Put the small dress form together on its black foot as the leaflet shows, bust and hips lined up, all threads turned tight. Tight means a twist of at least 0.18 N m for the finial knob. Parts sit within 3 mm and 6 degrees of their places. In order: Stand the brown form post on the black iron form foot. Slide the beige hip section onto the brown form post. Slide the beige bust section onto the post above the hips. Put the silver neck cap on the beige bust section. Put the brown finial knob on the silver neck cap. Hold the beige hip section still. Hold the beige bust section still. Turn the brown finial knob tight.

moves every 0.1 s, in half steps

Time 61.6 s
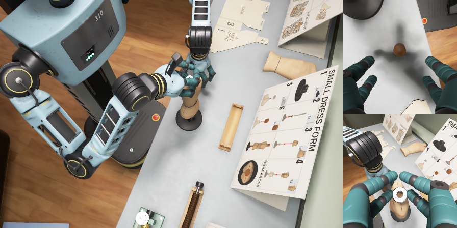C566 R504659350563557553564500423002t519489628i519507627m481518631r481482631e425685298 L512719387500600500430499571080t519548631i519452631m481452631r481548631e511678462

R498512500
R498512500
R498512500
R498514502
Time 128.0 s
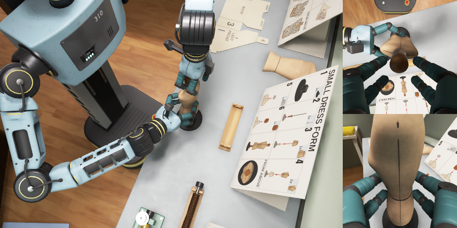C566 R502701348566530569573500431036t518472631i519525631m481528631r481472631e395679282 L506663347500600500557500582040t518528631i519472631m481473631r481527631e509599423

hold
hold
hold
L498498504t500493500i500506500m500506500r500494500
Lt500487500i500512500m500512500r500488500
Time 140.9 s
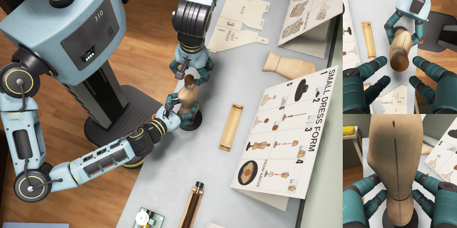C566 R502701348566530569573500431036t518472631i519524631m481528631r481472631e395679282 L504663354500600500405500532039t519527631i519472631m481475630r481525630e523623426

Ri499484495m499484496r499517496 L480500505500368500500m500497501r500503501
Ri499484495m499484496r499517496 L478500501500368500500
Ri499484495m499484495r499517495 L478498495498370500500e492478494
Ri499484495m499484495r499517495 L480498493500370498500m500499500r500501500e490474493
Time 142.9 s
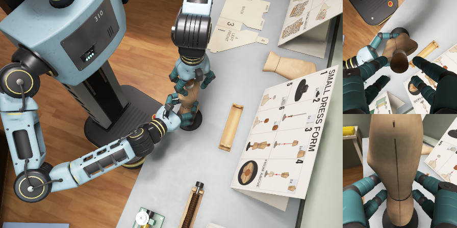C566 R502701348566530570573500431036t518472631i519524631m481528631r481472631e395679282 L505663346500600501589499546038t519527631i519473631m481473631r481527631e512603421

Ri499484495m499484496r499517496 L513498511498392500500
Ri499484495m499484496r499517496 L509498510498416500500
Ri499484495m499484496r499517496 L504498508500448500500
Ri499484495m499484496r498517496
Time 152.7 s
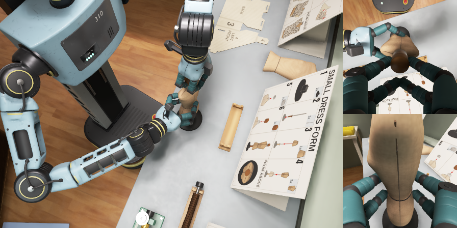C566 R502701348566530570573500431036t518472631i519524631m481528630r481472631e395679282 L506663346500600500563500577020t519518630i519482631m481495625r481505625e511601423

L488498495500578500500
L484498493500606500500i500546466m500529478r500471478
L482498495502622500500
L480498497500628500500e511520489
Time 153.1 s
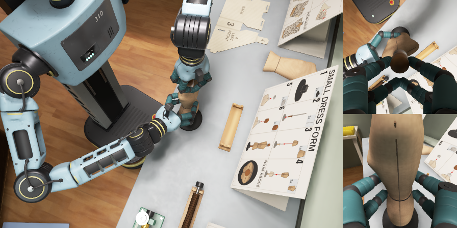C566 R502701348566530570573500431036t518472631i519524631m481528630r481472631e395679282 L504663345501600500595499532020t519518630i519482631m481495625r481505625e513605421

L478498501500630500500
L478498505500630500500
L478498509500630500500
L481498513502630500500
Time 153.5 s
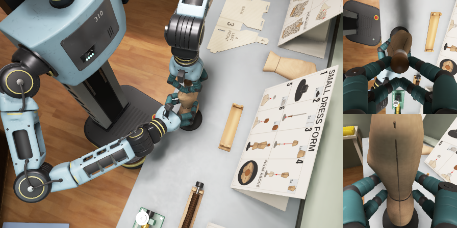C566 R502701348566530570573500431036t518472631i519524631m481528630r481472631e395679282 L500663345501600500590499457020t519518630i519482631m481495625r481505625e515608421

L485500515502630500500
L487498519502630500500
L491498521500630500500e515522511
Rm500485497 L493500522500630500500e513520511
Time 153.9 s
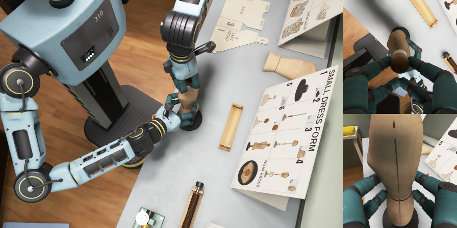C566 R502701348566530570573500431036t518472631i519524631m481528630r481472631e395679282 L498664348501600500533500406020t519518630i519482631m481495625r481505625e518613422

L497500522500630500500e513520513
L501500522502630500500
L505500520502630500500
L509500520502630500500
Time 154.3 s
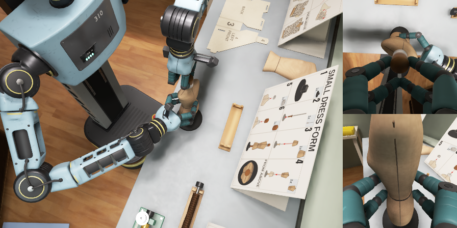C566 R502701348566530569573500431036t518472631i519524631m481528631r481472631e395679282 L498664351501600500457500410020t519518630i519482631m481495625r481505625e520616424

L511500517502630500500
L515500515500630500500
L517500511500630500500e508520508
L516500507500626500500
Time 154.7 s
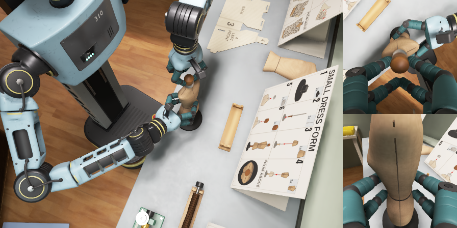C566 R502701348566530569573500431036t518472631i519524631m481528631r481472631e395679282 L501664353500600500406500466020t519518630i519482631m481495625r481505625e522621426

L514500503502608500500
L512500501502588500500
L510500499502574500500
L508500500500568500500
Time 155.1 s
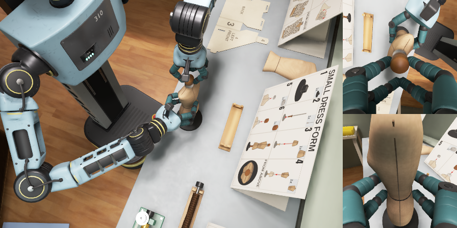C566 R502701348566530569573500431036t518472631i519524631m481528631r481472631e395679282 L503664354500600500403500523020t519518629i519482631m481495625r481505625e523623426

L508500498500566500500
L508500498500564500500
L506500498500564500500
L506500496500566500500
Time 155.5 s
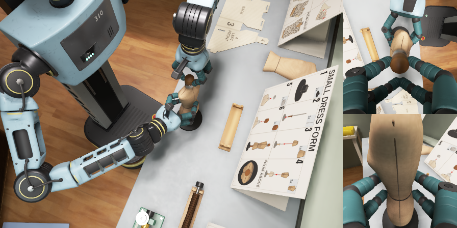C566 R502701348566530569572500431036t518472631i519524631m481528631r481472631e395679282 L505664353500600500419500558020t520518629i519482631m481495625r481505625e523625425

L506500496500566500500t499469484i501546465e500504494
L506500494500566500500
L504500494500566500500
L502500494500562500500
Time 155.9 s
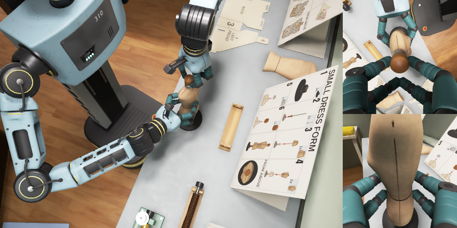C566 R502701348566530569572500431036t518472631i519524631m481528631r481472631e395679282 L506664352500600500443500582020t520518630i519482631m481495625r481505625e523626424

L502500496500544500500
hold
hold
hold
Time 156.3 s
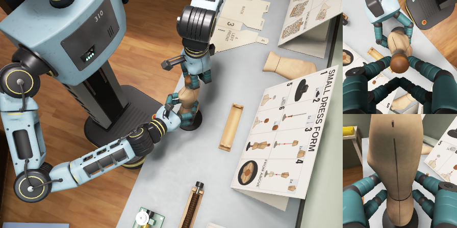C566 R502701348566530569572500431036t518472631i519524631m481528631r481472631e395679282 L507664351500600500463500593019t520517629i519482631m481495625r481505625e523627423

Lt499470484i501546465
L498498502500504498500i501546464
L498498500500508498500i501546464
L498496498498512500500i501546464
L498496498498516500500i502546464
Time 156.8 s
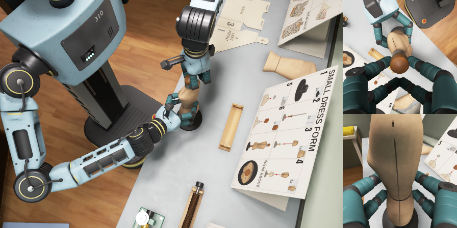C566 R502701348566530569572500431036t518472631i519524631m481528631r481472631e395679282 L507664351501600500466500594019t520517629i519482631m481495625r481505625e523627423

L498496498498516500500i502546464
L498496500498516500500i502546464
L498496498498516500500i502546464
Li502546464
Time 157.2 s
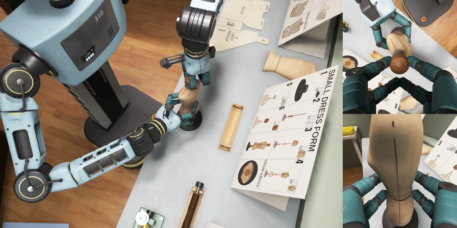C566 R502701348566530569572500431037t518472631i519525631m481528631r481472631e395679282 L507664350500600500475500597019t520517629i519482631m481495625r481505625e523627423

L498496500500508500500i502546464
Li502546464
Li502546464
Li502546464
Li502546464
Lt498471485i502546464
L498494502i502546464
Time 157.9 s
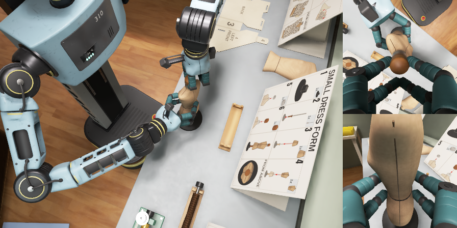C566 R502701348566530569572500431037t518472631i519525631m481528631r481472631e395679282 L507664350500600500477500597019t520517629i519482631m481495625r481505625e523627422

Li502546464
Li502546464
Li502546464
L498494500i502546464
Li502546464
Li502546464
L498494502i502546464
Rt500505499i499491498m499492499r499509498 Lt500484494i502528486m500516490r500484490
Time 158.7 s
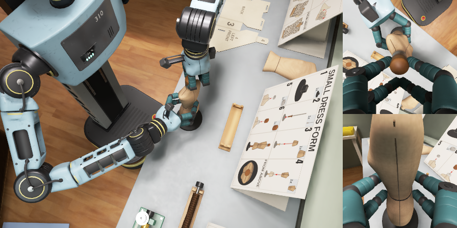C566 R502701348566530569572500431037t518472631i519525631m481528631r481472631e395679282 L507664350501600500477500597019t519517629i519482631m481495625r481505625e523627422

Rt499500500i500500501m500501500r500501500 Lt500501500i500500499m500501500r500501500
Rt500498500i500502500m500502500r500498500 Lt500502500i500498500m500498500r500502500
Rt500496500i500504500m500504500r500496500 Lt500504500i500496500m500496500r500504500
Rt501489500i500513499m500510500r500489500 Lt500510500i500491499m500485502r500514502
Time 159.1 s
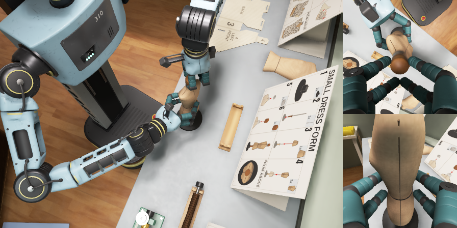C566 R502701348566530569573500431043t518469631i519528631m481531631r481469631e395679282 L507663350500600500478500598026t519521630i519478631m481492626r481508626e523627422

Rt500478500i500528499m500523500r500477500 Lt500526500i500476499m500471504r500529504
Rt500469500i500534499m500532500r500468500 Lt500522501i500479500m500469505r500530505
Rt500477501i500526500m500525500r500475500 Lt500514501i500485500m500476503r500524503
Rt500486499 Lm500486501r500514501
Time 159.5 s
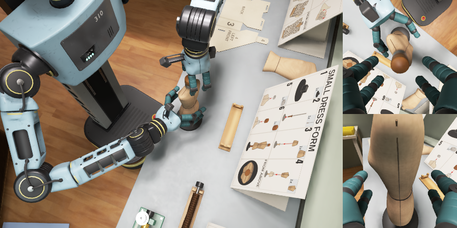C566 R502701348566530569573500431105t518439632i519560631m481560632r481441632e395679282 L507663350500600500478500598069t519543631i519458631m481462631r481537631e523627422

Rt500496500r500494499 Lm500493500
Lr500504500
Lm500498500
L498492502
L498482502
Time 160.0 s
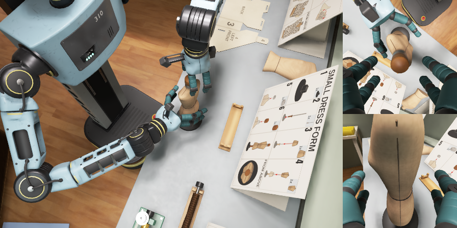C566 R502701348566530570573500431110t518437631i519563631m481563631r481437631e395679282 L507663350500600500478500598070t519543631i519457631m481458631r481543631e523627422

R496496498 L498466504e494476500
R487494491 L498450506e490460503
R477488479 L499446520e491456517
R462484464 L502452540
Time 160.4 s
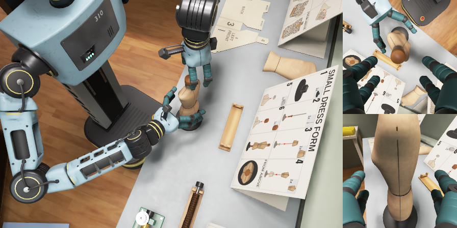C566 R500700346566530569573500431110t518437631i519563631m481563631r481437631e393678281 L507655352500600500478500598070t519543631i519457631m481458631r481543631e522622423

R451478453 L506466566
R445474445 L511480590
R441472443 L512490606
R441474441 L514494613
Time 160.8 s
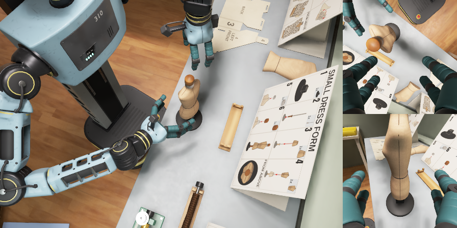C566 R490695336566530569572500431110t518437631i519563631m481563631r481437631e381673279 L509652366501600499478501598070t519543631i519457631m481458631r481543631e523621435

R441474441 L512496613
R443474443 L512496608
R451478451 L509498592
R462482462 L506498568e487508561
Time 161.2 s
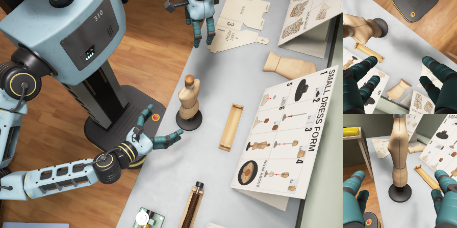C566 R482692327566530569572500431110t518437631i519563631m481563631r481437631e370666279 L510651382501600499478501598070t519543631i519457631m481458631r481543631e522625453

R477488477 L504500542
R487494489 L501500520502500500500
hold
hold
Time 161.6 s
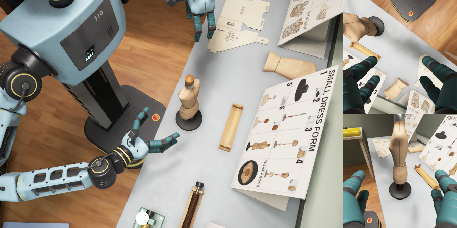C566 R479690324566530569573500431110t518437631i519563631m481563631r481437631e367663279 L511651387500600500478501598070t519543631i519457631m481458631r481543631e521625458

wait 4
L500500502
L500502502
hold
hold
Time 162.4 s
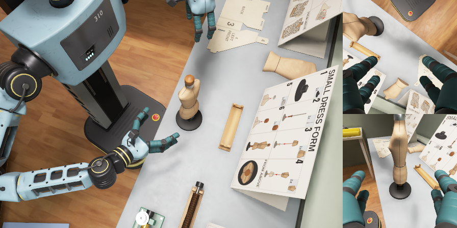C566 R479690324566530569573500431110t518437631i519563631m481563631r481437631e367663279 L511651387501600500478500598070t519543631i519457631m481458631r481543631e521625458

hold
hold
hold
hold
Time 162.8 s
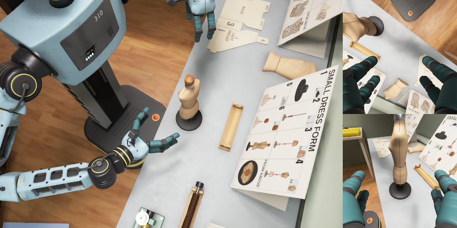C566 R479690324566529569573500431110t518437631i519563631m481563631r481437631e367663279 L511651387501600500478500598070t519543631i519457631m481458631r481543631e521625458

hold
hold
hold
hold
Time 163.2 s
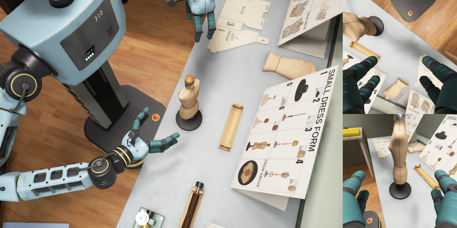C566 R479690324566530569573500431110t518437631i519563631m481563631r481437631e367663279 L511651387501600500478500598070t519543631i519457631m481458631r481543631e521625458

done
